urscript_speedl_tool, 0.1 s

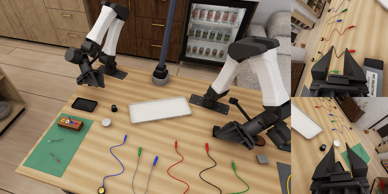R -217 596 623, 40 37 -84, -53 -65 -54, 36. L 279 639 383, -82 49 -31, 12 67 73, 36. Camera 1562, -1 74 68, 100 1 0

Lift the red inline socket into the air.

speedl(in_tool([0.090, -0.045, 0.160, 0.26, 0.00, -0.66]), a=5) # right
rq_move(133) # right
speedl(in_tool([-0.012, 0.011, 0.022, -0.26, -0.10, 0.64]), a=5) # left
rq_move(133) # left
